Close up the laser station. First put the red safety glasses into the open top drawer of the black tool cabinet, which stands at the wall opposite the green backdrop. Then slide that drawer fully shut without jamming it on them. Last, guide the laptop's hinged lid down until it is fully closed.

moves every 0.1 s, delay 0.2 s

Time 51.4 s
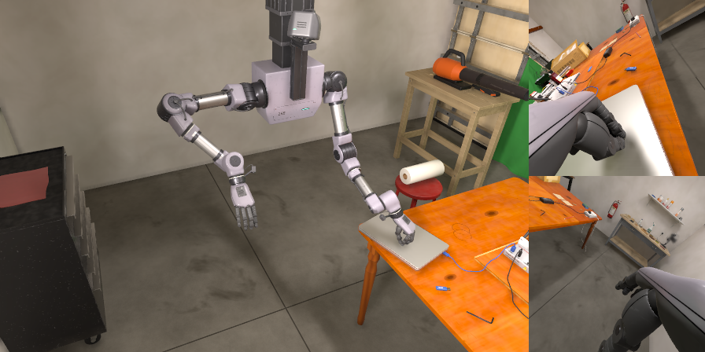C534 R482752552500600500540500408096t515488623i526605624m505606625r484606622l460602603e409661606 L659826595500600500420500560004t513464624i521445627m505443626r489459560l473461555e596751673

L489457508t501509499i501491497
L486461510i501495498l500500501
L484466510
L485473509
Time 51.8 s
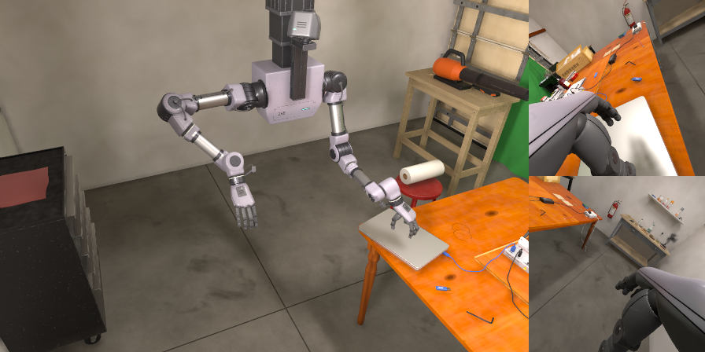C534 R482752552500600500540500408096t515488623i526605624m505606625r484606622l460602603e409661606 L656808597501600499420501560071t514498624i524411627m505411626r489460566l473462559e592754680

L488479508
L492486506t501499500i500500499
hold
hold
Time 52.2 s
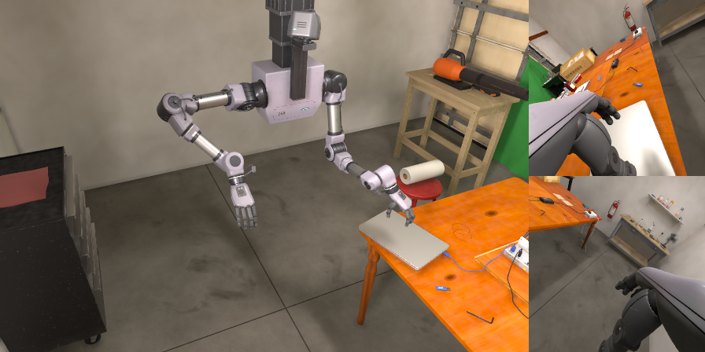C534 R482752552500600500540500408096t515488623i526605624m505606625r484606622l460602603e409661606 L650796601501600499420501560073t514498624i525409626m505410625r489460566l473462560e587756685

hold
hold
hold
hold
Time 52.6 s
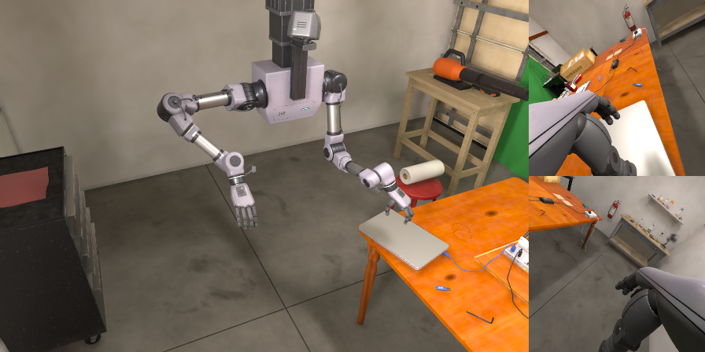C534 R482752552500600500540500408096t515488623i526605624m505606625r484606622l460602603e409661606 L649794602500600500420501560072t515497624i525409625m505410625r489460566l473462560e586756685

hold
hold
hold
hold
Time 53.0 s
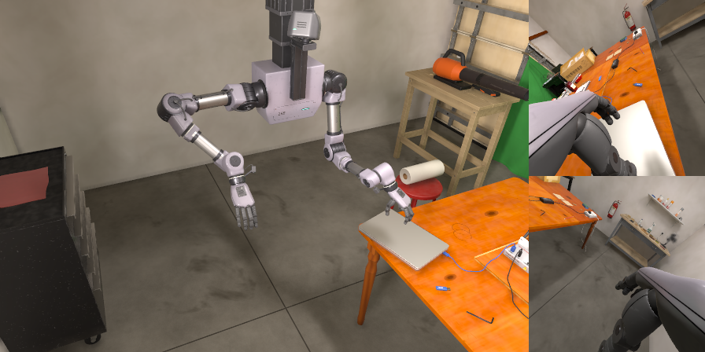C534 R482752552500600500540500408096t515488623i526605624m505606625r484606622l460602603e409661606 L649794602500600500420500560072t515497624i525409625m505410625r489460566l473462560e586756685

hold
hold
hold
hold
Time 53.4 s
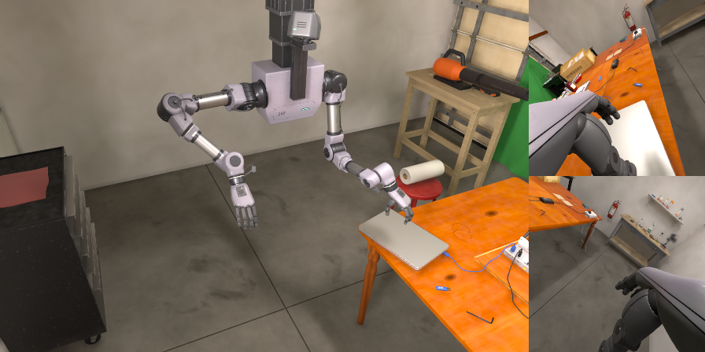C534 R482752552500600500540500408096t515488623i526605624m505606625r484606622l460602603e409661606 L649794602500600500420500560072t515497624i525409625m505410625r489460566l473462560e586756685

done
